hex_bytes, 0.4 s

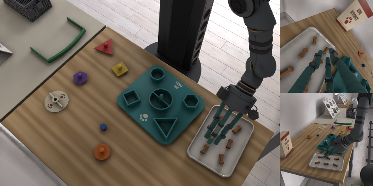R 233 952 323, -47 65 -60, -40 -76 -51, 30. Camera 996, -2 88 47, 100 2 0

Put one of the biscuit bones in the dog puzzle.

80780791B7E7803817FFF
